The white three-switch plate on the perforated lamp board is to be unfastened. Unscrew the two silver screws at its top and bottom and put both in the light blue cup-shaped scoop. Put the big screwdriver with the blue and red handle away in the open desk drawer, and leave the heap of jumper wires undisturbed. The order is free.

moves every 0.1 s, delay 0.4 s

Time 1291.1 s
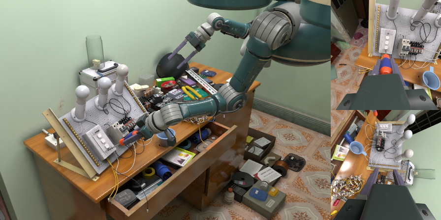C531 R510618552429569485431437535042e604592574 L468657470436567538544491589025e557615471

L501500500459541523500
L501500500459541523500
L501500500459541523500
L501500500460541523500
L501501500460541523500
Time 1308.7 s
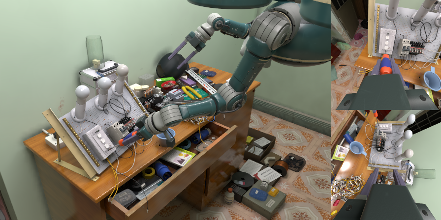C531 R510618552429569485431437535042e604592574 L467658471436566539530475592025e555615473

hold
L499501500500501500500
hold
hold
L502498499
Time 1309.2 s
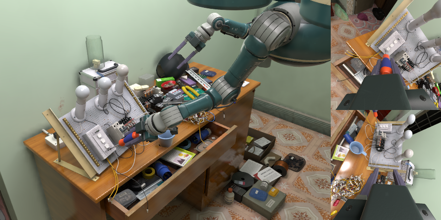C531 R510618552429569486431437535042e604592574 L467658470435566539487441579025e551612479

L504496498497503502500
L503496498483517510500
L501498499468531518500
L500499500461539522500
L500499501460541523500
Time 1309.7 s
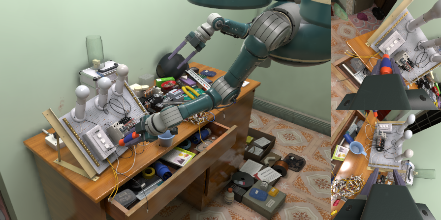C531 R510618552429569486431437535042e604592574 L468658470436566539488440579025e551612478

L500499500460541523500
L500499500460540523500
L500499501460540523500
L500500501460540523500
L501500501459541523500
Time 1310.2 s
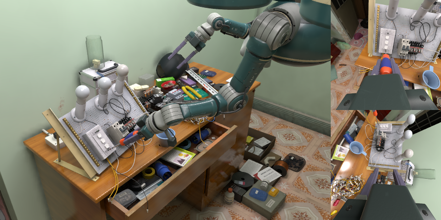C531 R510618552429569485431437535042e604592574 L469657470436567539545491589025e557616470

L501500501459541523500
L501500500460541523500
L500500500460541523500
L500500500460541523500
L501501500460540523500
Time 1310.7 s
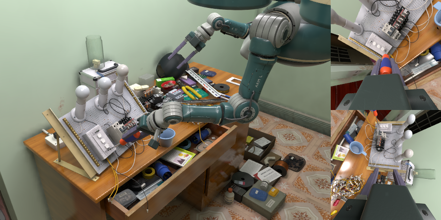C531 R510618552429569485431437535042e604592574 L469657471436568536576563518025e562617456

L501501499460541523500
L501500499460541522500
L500500499460540522500
L500500499460540523500
L500500499460541523500
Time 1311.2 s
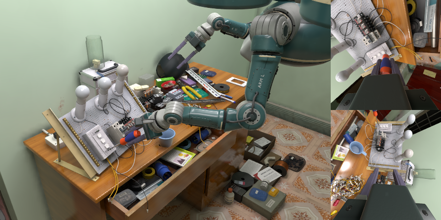C531 R510618552429569485431437535042e604592574 L469657471434566535524563426025e563613440

L500500499459541523500
L499500499459541523500
L500500499460541522500
L499500498460541522500e486483492
L499499499459541523500e492491497
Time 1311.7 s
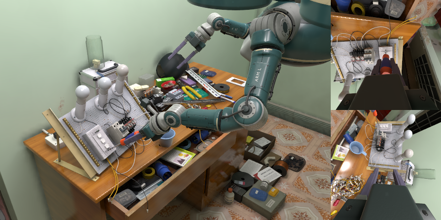C531 R510618552429569485431437535042e604592574 L469657470433564537447493415025e557602426

L499499500459540523500e495494499
L499499500460540523500e494493499
L499499500460540522500e494494499
L499499500459541523500e494494499
L499499500459541523500e495495499
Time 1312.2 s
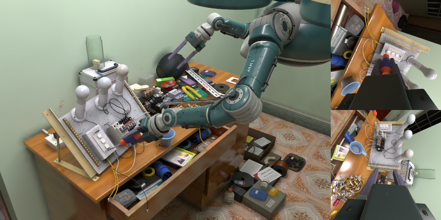C531 R510618552429569486431437535042e604592574 L469657470434564539429429498025e550592420

L499499500460540523500e496496499
L500499501459541523500e498498500
L500499501459541523500
L500499501459541523500
L499499501462538521500
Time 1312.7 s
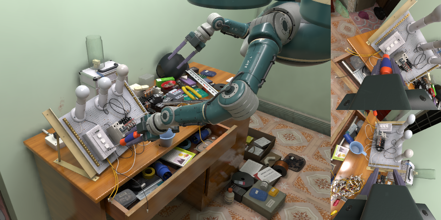C531 R510618552429569486431437535042e604592574 L468657470436566539491443581025e547589420

L499501501475525514500
L498502501
hold
hold
hold
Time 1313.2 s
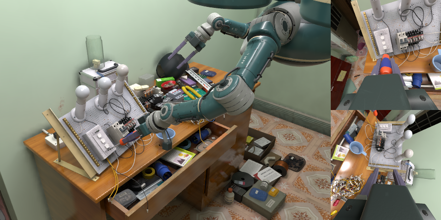C531 R510618552429569486431437535042e604592574 L468656470436567538563517575025e543585420

L499501501
L498502501500500500500
L498502501
L499501501
L499501501
hold
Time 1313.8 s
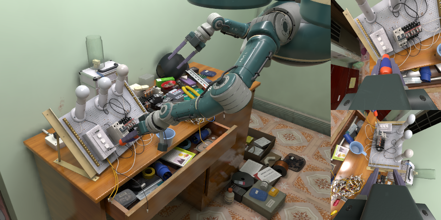C531 R510618552429569486431437535042e604592574 L468657471436567538568527568025e542585420

hold
L499501501516484491500
L499501500532467482500
L499501500540459477500
L499501500542459477500
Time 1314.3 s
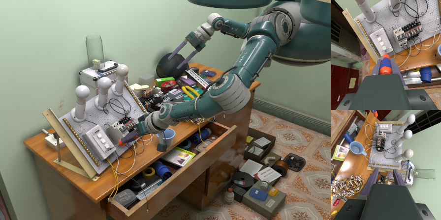C531 R510618552429569485431437535042e604592574 L467658471436567538568527568025e542585421

L499502500542458477500e516521505
L499502500542458477500
L499502500542458476500
L499502500542458477500
L500501501541459477500
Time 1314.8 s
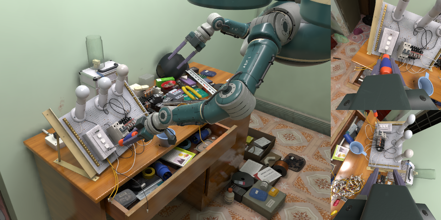C531 R510618552429569485431437535042e604592574 L467658470436566539518463591025e546590421

L500501501541459477500e520529526
L500501501541459477500
L500502502541458477500
L500501502541459477500
L499501502541459477500
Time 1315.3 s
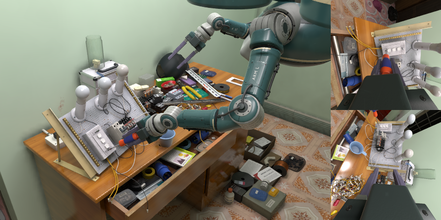C531 R510618552429569486431437535042e604592574 L468658470435565539442424529025e555602426

L499501502541459477500
L499501502541459478500
L499501502541458477500
L499500502541459477500e497506537
L499500502541459477500
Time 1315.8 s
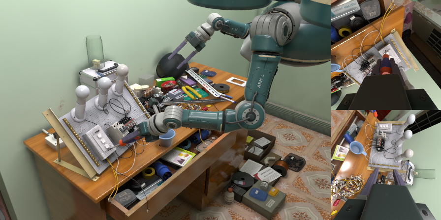C531 R510618552429569486431437535042e604592574 L468658471434565538432469434025e563613441

L499500501541459477500
L498500501541459477500
L498500501540459477500
L498500501540459477500e486494531
L498500501540459477500e487494524
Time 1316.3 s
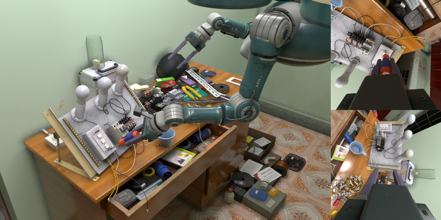C531 R510618552429569486431437535042e604592574 L468658471434566536499548412025e563617459

L498501500540459478500e492497508
L498501500541459477500e496499498
L498501500541459477500e497500495
L498501500541459477500e497500496
L499501500541459477500e498500497
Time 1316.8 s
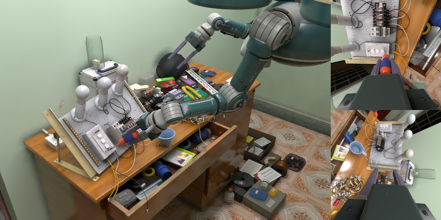C531 R510618552429569486431437535042e604592574 L468658471435567536568572487025e557615473

L499501500541459477500e497500497
L499501500541460477500e497499499
L499501499540460477500
L499501500541459476500
L499501500538462478500
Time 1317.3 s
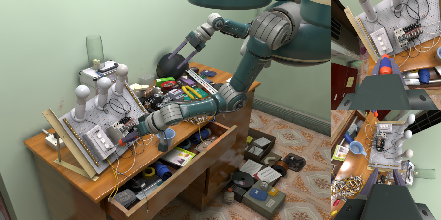C531 R510618552429569485431437535042e604592574 L468658471436567538562516577025e556615472

L499502500525476486500
L499501500510490495500
L499501501
hold
hold
